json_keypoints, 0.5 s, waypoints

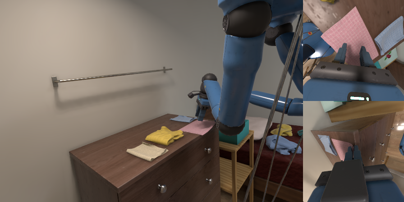R 370 -235 208, 64 0 -77, -77 0 -64, 8. L 421 -101 264, 32 0 -95, 69 -69 23, 42. Base. Camera -78 763 558, 70 -69 -18, -71 -70 -10
{"right": {"points": [292.5, -235.0, 299.5, 380.2, -235.3, 216.4, 359.1, -235.3, 198.7]}, "left": {"points": [382.0, -100.5, 377.1, 442.0, -121.7, 270.8, 399.6, -79.4, 256.3]}, "base": [0.0, 0.0, 0.000]}

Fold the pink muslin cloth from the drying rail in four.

{"right": {"points": [292.5, -235.1, 299.5, 379.1, -235.3, 215.5, 360.2, -235.3, 199.6]}, "left": {"points": [422.3, -145.2, 376.9, 462.8, -171.4, 262.8, 433.2, -117.7, 256.6]}, "base": [-0.1, 0.1, 0.000]}
